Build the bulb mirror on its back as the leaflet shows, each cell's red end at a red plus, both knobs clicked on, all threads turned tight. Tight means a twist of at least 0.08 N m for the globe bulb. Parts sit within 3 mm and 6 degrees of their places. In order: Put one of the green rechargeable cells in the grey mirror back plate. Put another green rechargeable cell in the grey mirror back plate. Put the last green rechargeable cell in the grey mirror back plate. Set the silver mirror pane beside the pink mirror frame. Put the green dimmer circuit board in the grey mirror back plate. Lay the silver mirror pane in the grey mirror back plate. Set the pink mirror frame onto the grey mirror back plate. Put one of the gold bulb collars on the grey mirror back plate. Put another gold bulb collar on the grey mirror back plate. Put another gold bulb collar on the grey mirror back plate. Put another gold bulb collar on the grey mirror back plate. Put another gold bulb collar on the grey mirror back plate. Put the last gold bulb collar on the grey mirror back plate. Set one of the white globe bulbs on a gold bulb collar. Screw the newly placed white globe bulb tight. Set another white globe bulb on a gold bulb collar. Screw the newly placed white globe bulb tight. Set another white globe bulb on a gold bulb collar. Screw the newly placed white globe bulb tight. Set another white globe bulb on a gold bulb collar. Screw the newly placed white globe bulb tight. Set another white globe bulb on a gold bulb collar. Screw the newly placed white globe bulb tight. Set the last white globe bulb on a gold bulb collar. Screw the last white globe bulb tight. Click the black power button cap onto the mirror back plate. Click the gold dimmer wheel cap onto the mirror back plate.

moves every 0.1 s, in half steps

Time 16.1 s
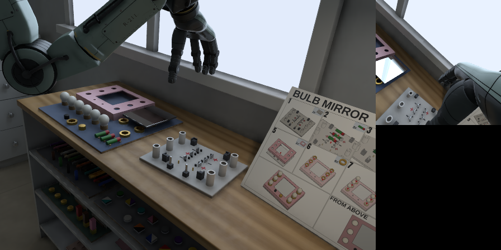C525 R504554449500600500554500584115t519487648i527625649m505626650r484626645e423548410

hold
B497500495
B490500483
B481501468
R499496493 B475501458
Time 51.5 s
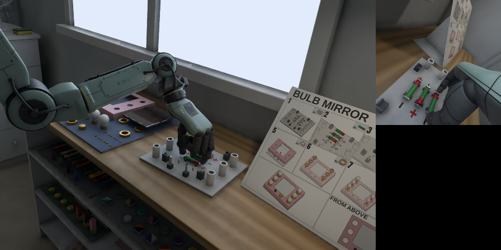C525 R513614445499600500579501439033t520520649i519592650m508552589r487548579e416570413

R500464500
R498474499
hold
hold
hold
hold
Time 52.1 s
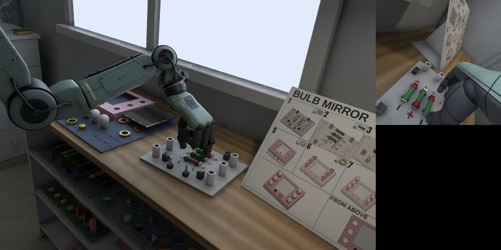C525 R513609445499600500579501439033t520520649i519592650m508552589r487548579e417570414

Rt499493500i500510499m500502505r500500502
Rt498473499i501527495m498516527r499501515
Rt498453490i505545487m497556545r497528546
Rt500451482i507548480m497586534r495582550
Rt499464480i506532484m499585508r497602525
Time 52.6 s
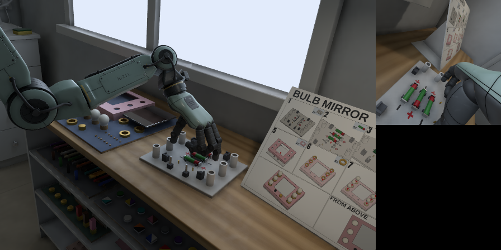C525 R513609445499600500579501439115t518475642i523637638m505603636r484576628e417570414

Rt500481484i504518487r500576497
Rt501492492m501521492r502529490
Rt502497496i501504497r501511493
Rt501500499i500501500m500501500r500503499
R494500511500494500500t500504503i500497504m500496504r500499503
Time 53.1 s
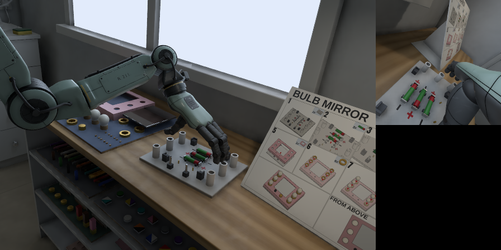C525 R513609445499600500579501439115t520456626i527655626m505655627r484654624e417570414

R486498527500484500500t500506504i500495505m500495505
R477498541500474500500t500505504i500495505m500495505r500495505
R471496549500468500500t500504505i500495505m500495505r500495504
R468498552500466500500t500503505i500495505m500495504
R469498554503466500500t500504505
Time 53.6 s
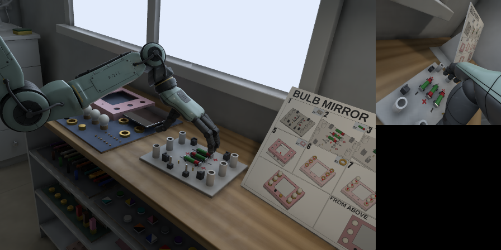C525 R507608456499600499592501461115t519464633i527648634m505648635r484647631e412572413

R468496556503464500500t500502500i500498501
R466498555500464500500t500502501i500498501m500499501
R466498555500466500500t500501501i500499500
R469498554502466501500t500501500i500498501m500499500
R469496554502464501500t500500499m500499500
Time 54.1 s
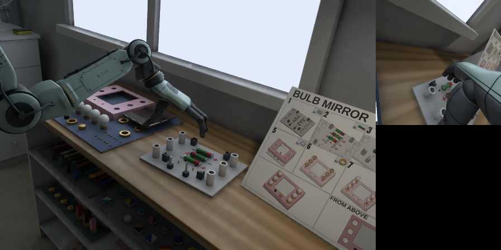C525 R498608472499600499600500494115t520467635i527645636m505645637r484647631e407573413

R469496554502464501500t500499500i500501500m500501500
R469498554503464500500t500499500i500501500m500501500
R467498553502466501500t500500501i500499500m500499500
R466498555500466500500i500500499m500500499
R468496556501464498500i500501500
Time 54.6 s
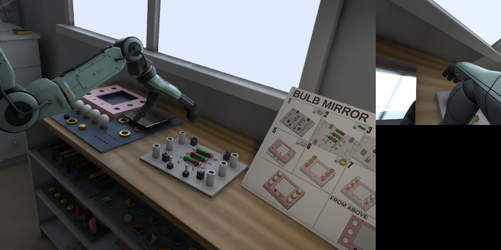C525 R489607488500600499596501529115t520467636i527644636m505645636r484647631e405573415

R469498554502464501500m500501500
R469498554502466501500
R469496554502466501500
R469496554502464501500
R470496553503466500500
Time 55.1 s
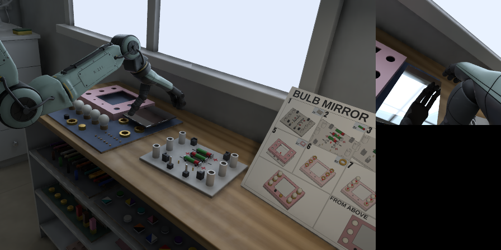C525 R480606503500600499580501560115t520467636i527646636m505646636r484647631e406572418

R470498550503468500500
R478498536502476501500
R492496517
hold
R500500497
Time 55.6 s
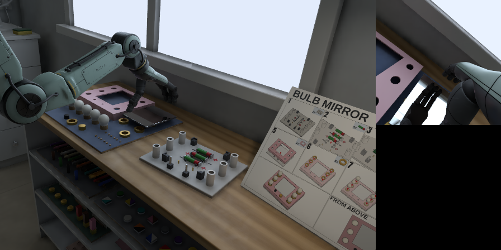C525 R475605511500600500568500573115t520467636i527646636m505646636r484647631e407571421

hold
hold
R499516502
R497534503
R497540503
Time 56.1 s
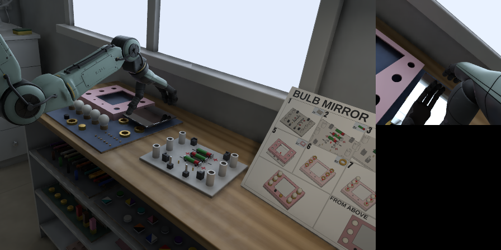C525 R475609511500600500569500573115t520467636i527646636m505646636r484647631e406572420

R499536502
R500528500
R500522500
hold
hold
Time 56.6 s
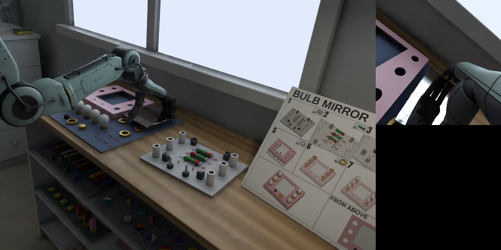C525 R475616511500600500569500573115t520467636i527646636m505646636r484647631e405572419

R500500500
Rt500504502i500494504m500496503r500497503
R500498500t500506502i500493505m500495504r500495504
Rt500505502i500493505m500495504r500495504
Rt500503502i500494504m500495504r500494504
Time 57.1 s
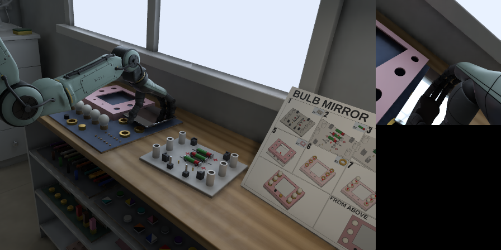C525 R475616511500600500569500573115t520472638i527639641m505641640r484642636e405572419

Rt500504503i500499501m500495504r500495504
Rm500495504r500495504
Rt500502501m500495503r500495503
Rt500500499i500496502m500498500r500494504
Rt500507502i500492503m500497500r500498501
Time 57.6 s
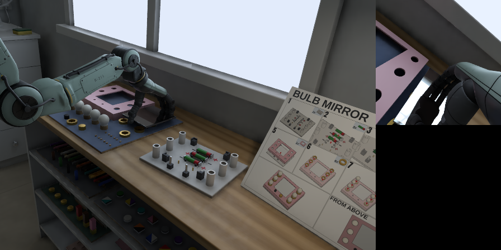C525 R475616512500600500569500573115t520473639i527637642m505637644r484636641e405572419

Rt500514505i500489504m500495500r500497501
Rt499516506m500495501r500496501
R498500499t499517506i500489505m500493502r500496501
R500498500r500497501
R500498500
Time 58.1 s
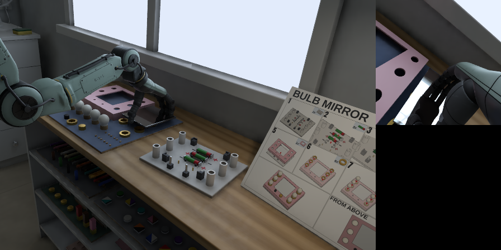C525 R474616511500600500569500573115t520475641i527636643m505636644r484636640e405572419

hold
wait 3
R500484500
R496470502
R480468515
R458472530
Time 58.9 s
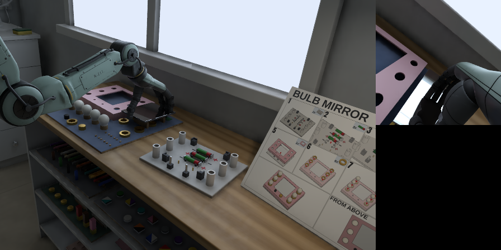C525 R473611513500600500569500573115t520475641i527636643m505636644r484636640e405572420

R436480544
R423488554
R415494557
R414496559
R412498558
